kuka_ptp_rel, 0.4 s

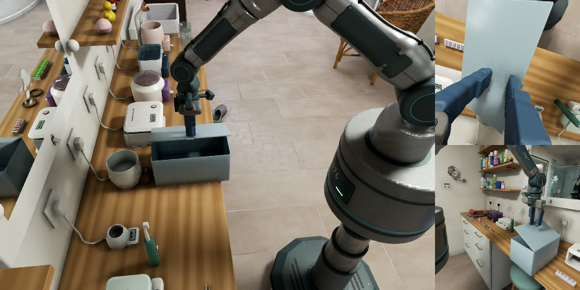R joints 21 50 88 0 42 -21, 613 -222 228, 0 0 -100, -1 100 0, 31. Torso joints 371. Camera 605 576 935, -8 -71 -70, -99 10 0

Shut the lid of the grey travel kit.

PTP_REL {A1 -1.11, A2 3.63, A3 0.34, A4 0.01, A5 -3.99, A6 1.11}
